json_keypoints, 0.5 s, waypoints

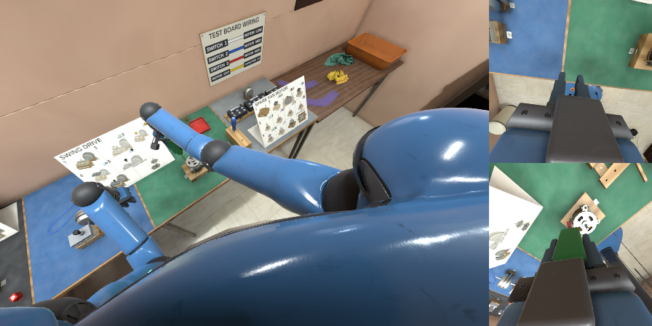R 646 104 1090, 7 -3 -100, -38 -93 0, 46. L 460 354 1049, 21 5 -98, 21 -98 0, 22. Base. Camera 89 -26 1740, 45 -19 -87, -39 -92 0
{"right": {"points": [637.4, 107.9, 1209.2, 658.2, 134.9, 1089.5, 633.3, 73.4, 1089.7]}, "left": {"points": [435.6, 348.3, 1166.2, 464.6, 333.7, 1048.9, 455.8, 374.3, 1049.0]}, "base": [0.0, 0.0, 0.000]}

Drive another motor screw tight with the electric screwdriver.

{"right": {"points": [636.9, 107.0, 1217.2, 655.2, 130.8, 1097.7, 636.3, 77.5, 1097.5]}, "left": {"points": [436.5, 348.2, 1165.5, 465.6, 334.0, 1048.1, 456.9, 374.6, 1048.4]}, "base": [-0.4, 0.4, -0.001]}
